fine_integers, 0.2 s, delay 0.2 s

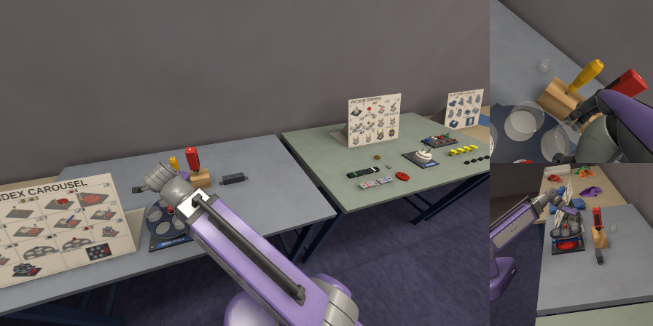R 465 394 121, 0 0 -100, 99 11 0, 42, tips 15 16 122, 24 73 123, 6 73 123, -8 29 68, -17 31 60. Base. Camera 39 166 644, 74 -6 -67, -8 -100 0
46515,39352,12087,-20973,-23380,-52,4208,1540,1607,12211,2412,7321,12324,637,7308,12289,-806,2911,6835,-1697,3080,6049,0,0,0

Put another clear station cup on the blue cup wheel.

46549,39449,11710,-20974,-23383,-53,2761,1547,2400,12115,2299,6969,12227,625,6886,12195,-830,2919,6730,-1639,3090,6141,3,0,0
